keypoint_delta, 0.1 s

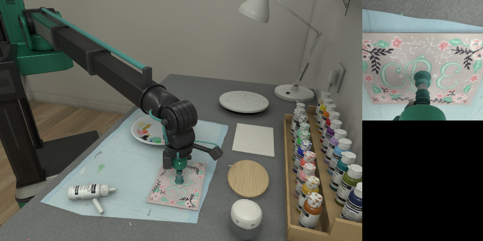R -5 474 525, 0 100 0, 4 0 -100, 40. Camera 479, 0 48 88, 100 0 0

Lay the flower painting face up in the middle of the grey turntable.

R499504500503500461500499541
